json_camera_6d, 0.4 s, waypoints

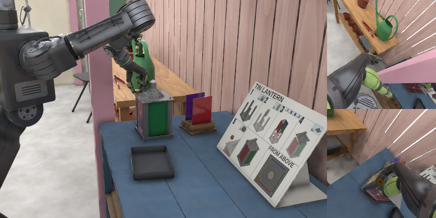R -115 -83 1507, 0 94 34, 85 -18 49, 18, tips 15 31 124, 23 64 125, 6 63 125, -10 40 61, -21 39 55. L -514 -286 1649, 79 57 -22, -25 -4 -97, 96, tips 15 12 123, 21 -106 124, 4 -106 125, -13 -107 122, -28 -104 102. Base. Camera 1427, 0 -94 -34
{"right": {"position": [-0.115, -0.083, 1.507], "rotation": [-0.523, -0.292, 0.801, 0.852, -0.179, 0.492], "gripper": 0.018, "thumb": [0.015, 0.031, 0.124], "index": [0.023, 0.064, 0.125], "middle": [0.006, 0.063, 0.125], "ring": [-0.010, 0.040, 0.061], "little": [-0.021, 0.039, 0.055]}, "left": {"position": [-0.514, -0.286, 1.649], "rotation": [0.564, -0.818, -0.113, -0.249, -0.037, -0.968], "gripper": 0.096, "thumb": [0.015, 0.012, 0.123], "index": [0.021, -0.106, 0.124], "middle": [0.004, -0.106, 0.125], "ring": [-0.013, -0.107, 0.122], "little": [-0.028, -0.104, 0.102]}, "base": [0.000, 0.000, 0.000]}

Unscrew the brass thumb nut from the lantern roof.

{"right": {"position": [-0.115, -0.083, 1.506], "rotation": [-0.954, -0.103, 0.281, 0.299, -0.330, 0.895], "gripper": 0.003, "thumb": [0.016, 0.041, 0.121], "index": [0.023, 0.059, 0.124], "middle": [0.006, 0.058, 0.123], "ring": [-0.010, 0.041, 0.058], "little": [-0.021, 0.039, 0.053]}, "left": {"position": [-0.513, -0.286, 1.647], "rotation": [0.564, -0.818, -0.115, -0.248, -0.036, -0.968], "gripper": 0.096, "thumb": [0.015, 0.012, 0.123], "index": [0.021, -0.106, 0.124], "middle": [0.004, -0.106, 0.125], "ring": [-0.013, -0.107, 0.122], "little": [-0.028, -0.104, 0.102]}, "base": [0.000, 0.000, 0.000]}
